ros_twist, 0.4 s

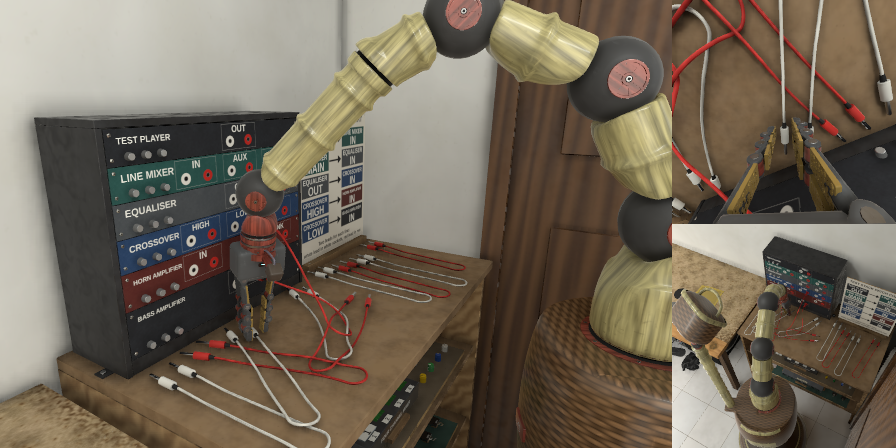R 702 -49 30, 13 -14 -98, 74 68 0, 25. Base. Camera 396 724 461, 18 -95 -27, -98 -18 0

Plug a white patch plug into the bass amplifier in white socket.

twist: {linear: {x: 0.000, y: 0.001, z: -0.016}, angular: {x: 0.00, y: 0.00, z: 0.00}}
gripper: {position: 0.025}
cmd_vel: {linear: {x: 0.000, y: 0.000}, angular: {z: 0.000}}
